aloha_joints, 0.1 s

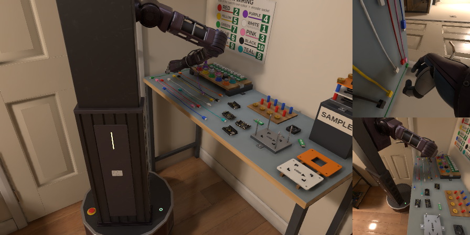R joints 5 68 -39 93 -37 42 13, 399 -255 846, 71 32 -63, -37 93 5, 12, tips 14 22 90, 15 57 92, 5 37 63, -8 34 55, -18 33 50. Torso joints 727. Base. Camera -1053 -221 1446, 85 -4 -53, -4 -100 1
[0.082, 1.192, -0.689, 1.618, -0.647, 0.728, 0.231, 0.15, 0.014, 0.022, 0.090, 0.015, 0.057, 0.092, 0.005, 0.037, 0.063, -0.008, 0.034, 0.055, -0.018, 0.033, 0.050, 0.727, 0.000, 0.000, 0.000]

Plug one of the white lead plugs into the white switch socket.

[0.157, 1.149, -0.750, 1.579, -0.752, 0.774, 0.251, 0.15, 0.014, 0.022, 0.090, 0.015, 0.057, 0.091, 0.005, 0.037, 0.063, -0.008, 0.034, 0.055, -0.018, 0.033, 0.050, 0.727, 0.000, 0.000, 0.000]
